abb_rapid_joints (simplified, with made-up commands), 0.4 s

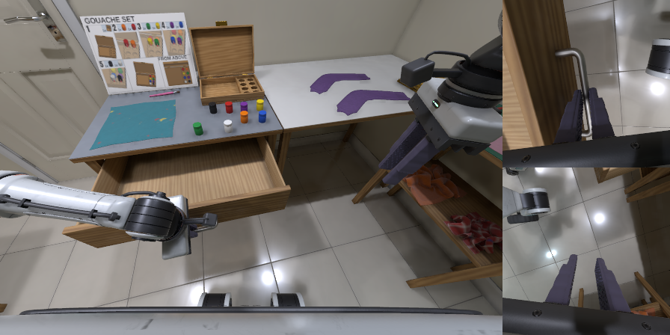R joints 130 65 -114 118 110 -93 -25, 375 -295 882, 0 0 -100, 97 -25 0, 30. L joints 79 47 -111 137 48 -81 20, 331 178 646, 25 5 -97, -94 -21 -26, 12. Torso joints 202. Base. Head 0 50. Camera 147 0 1166, 64 0 -77, 0 -100 0
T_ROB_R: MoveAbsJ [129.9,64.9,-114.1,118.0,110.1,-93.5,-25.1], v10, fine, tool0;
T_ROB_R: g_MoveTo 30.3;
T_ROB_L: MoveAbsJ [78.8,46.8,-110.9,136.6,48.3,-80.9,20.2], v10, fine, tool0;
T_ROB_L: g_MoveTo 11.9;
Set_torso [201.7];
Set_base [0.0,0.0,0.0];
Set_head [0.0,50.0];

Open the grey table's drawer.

T_ROB_L: MoveAbsJ [78.5,46.5,-110.5,137.3,49.7,-81.4,20.7], v30, fine, tool0;
T_ROB_L: g_MoveTo 0.0;
Set_base [0.2,0.0,0.0];
